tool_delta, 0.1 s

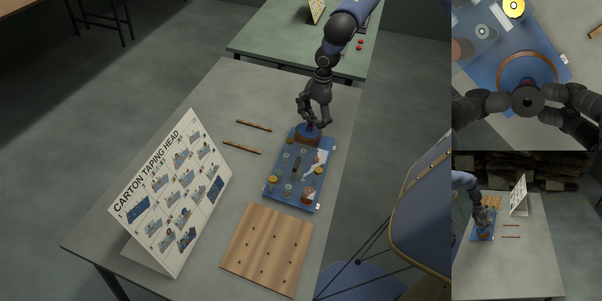R 325 779 895, 1 100 -1, -44 1 90, 29, tips 0 -28 158, 15 24 160, -15 23 160. Base. Camera 903, 0 73 69, 100 0 0

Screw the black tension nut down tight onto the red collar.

R500499509500500500485t500507498i500493497m500494498 B500500500
